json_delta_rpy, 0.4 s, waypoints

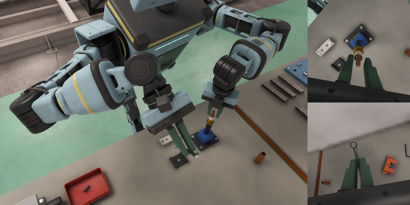R 555 -288 1208, 76 5 -65, -8 -98 -16, 8. L 439 -19 1011, 0 0 -100, 88 47 0, 22. Base. Camera 713 -511 1691, -50 39 -77, 60 80 2

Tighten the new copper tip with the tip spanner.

{"right": {"position": {"x": -0.2, "y": -0.1, "z": 0.1}, "grip": 0.00}, "left": {"position": {"x": 5.8, "y": 11.4, "z": 38.7}, "rotation": {"roll": -0.6, "pitch": -2.6, "yaw": 5.3}, "grip": 0.24}, "base": {"forward": 0.0, "left": -0.1, "turn_left": 0.0}}
